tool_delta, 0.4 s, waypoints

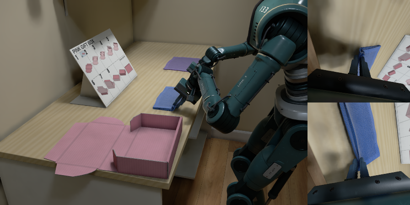R 150 615 1424, -59 80 1, -77 -57 27, 8. L 90 615 1234, -48 81 34, -77 -57 27, 7. Base. Camera 1441, -1 44 90, 100 2 0

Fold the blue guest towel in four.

R500505499500499501514 L500505499500500500521 B500500500
